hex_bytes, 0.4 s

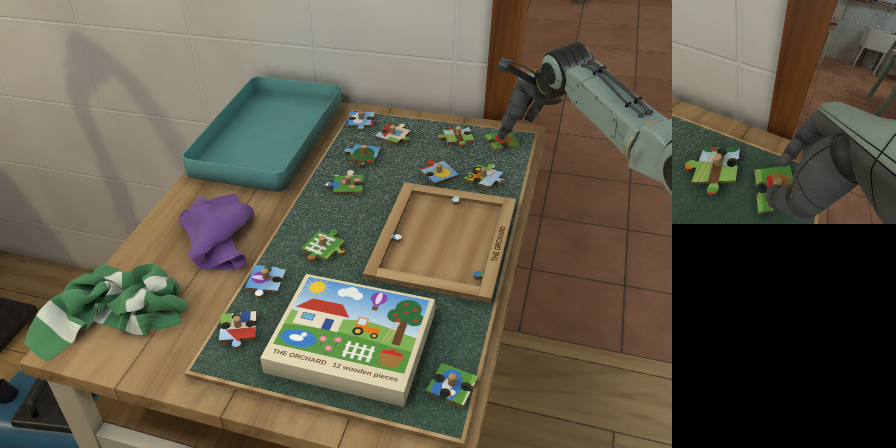R 312 797 1305, -38 92 12, 33 1 94, 16, tips 19 31 149, 20 81 150, 8 53 90, -13 48 80. Camera 1674, -4 62 78, 100 6 0

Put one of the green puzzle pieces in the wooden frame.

7B67FA8A07EA7F47F6F0580384F80080A7A580A800800800800800800
